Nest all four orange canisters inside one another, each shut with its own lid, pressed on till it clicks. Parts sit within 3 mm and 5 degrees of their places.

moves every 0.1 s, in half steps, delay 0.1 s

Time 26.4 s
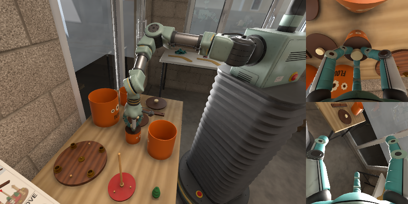C535 R626572514418557497476471593142t500418647i571541647m429541647e735572507 L481639384498600501517501401022t500519645i516489646m483490646e502539435

L500534500
hold
L500520500
L500502500
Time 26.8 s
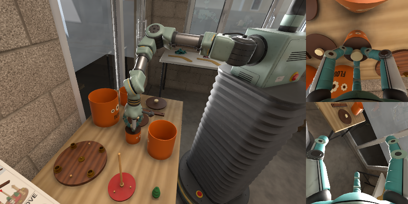C535 R627572515418557497476471593142t500418647i571541647m429541647e735572507 L481640384498600500517501401022t500518644i516489645m483489645e502540435

L500496500
hold
hold
hold
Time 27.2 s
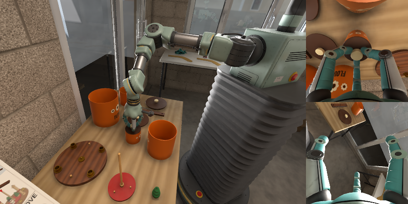C535 R625572514418557497476471593142t500418647i571541647m429541647e735572507 L481639384499600501517501401022t500519645i516489645m483490645e502539435

L501476504500502500500
L499450513500506500500
L493424539500516500500
L487414569500526500500
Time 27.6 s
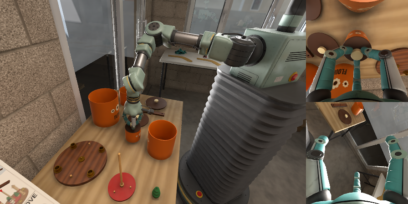C535 R625572514418557497476471593142t500418647i571541647m429541647e735572507 L480635385499600501515501401022t500519645i516489645m483490645e503537436

L481416597500534500500e550428567
L478422614500538500500e559436573
L475430621500542500500e562444569
L475438623500544500500
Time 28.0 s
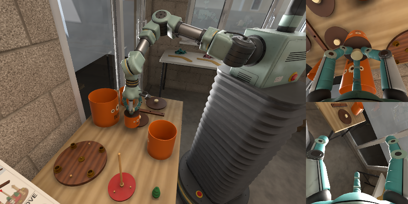C535 R625572514418557497476471593142t500418647i571541647m429541647e735572507 L476621403499600501494501400022t500519645i516489645m483490645e512524449

L473444624500546500500m534520474
L474448626500548500500
L473452627500548500500
L474454629500548500500
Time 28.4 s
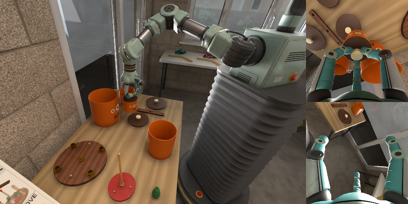C535 R625572514418557497476471593142t500418647i571541647m429541647e735572507 L472613421500600501471501404022t500519645i516489645m483490646e519520456

L472458630501548502500e539486532
L473460632503546501500
L472464633503546501500
L472468633502544499500
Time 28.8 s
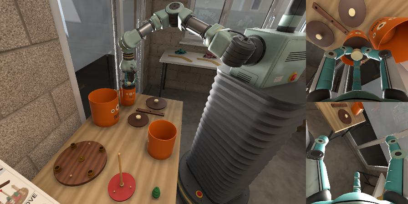C535 R625572514418557497476471593142t500418647i571541647m429541647e735572507 L468607443500600501446501416022t500519645i516489645m483490646e527517462

L472476630500540500500
L474484626500536500500
L479500604501530502500
L485512578503522501500
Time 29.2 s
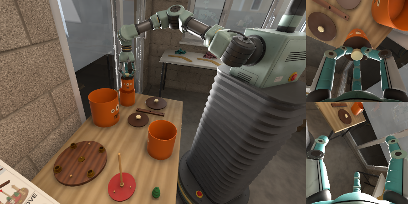C535 R625572514418557497476471593142t500418647i571541647m429541647e735572507 L463603464500600501428501430022t500519645i516489645m483490646e529520465

L492514542503514501500
hold
L499500503
hold
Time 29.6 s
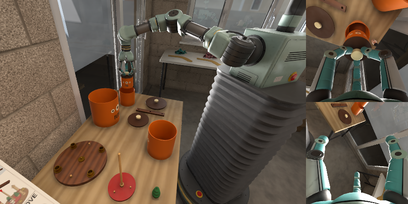C535 R625572514418557497476471593142t500418647i571541647m429541647e735572507 L461606472500600501423501436022t500519645i516489645m483490646e528524465

hold
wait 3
L499496496
hold
hold
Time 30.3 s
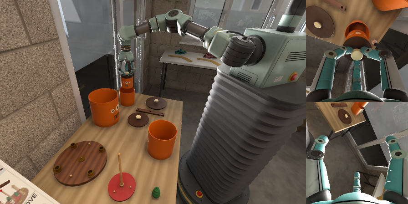C535 R625572514418557497476471593142t500418647i571541647m429541647e735572507 L461606472500600502423501436022t500519645i516489645m483490646e528525465

hold
hold
L505522489498500501500
L508550483
L508586483e492554503
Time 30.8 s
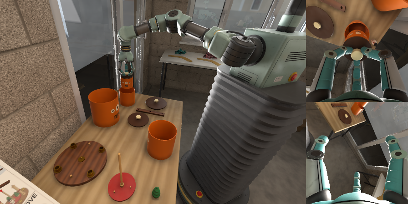C535 R626572514418557497476471593142t500418647i571541647m429541647e735572507 L461607472500600501423501436022t500519645i516489645m483490646e527525465

L505608489499500503500e487572502
L501618494
L501616497
L501592497
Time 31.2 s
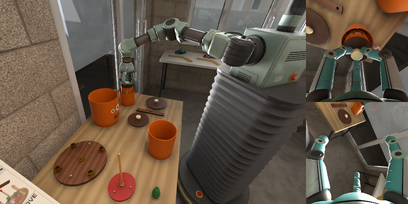C535 R625572514418557497476471593142t500418647i571541647m429541647e735572507 L461627470499600501423500436022t500519645i516489645m483490646e526538466

L502568496
L502540496
L503526498
hold
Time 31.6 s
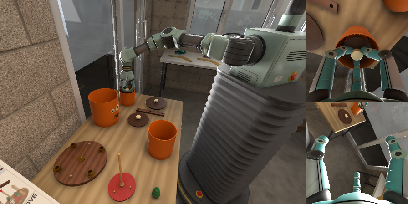C535 R625572514418557497476471593142t500418647i571541647m429541647e735572507 L461637470499600501423500436022t500519645i516489645m483490646e525545465

L502504499
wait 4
L502498499t500485493i481512489m519511489
Lt500501500i499500500m501500500
Lt500501500i501499500m499499500
L501498497t500502500i502499500m498499500
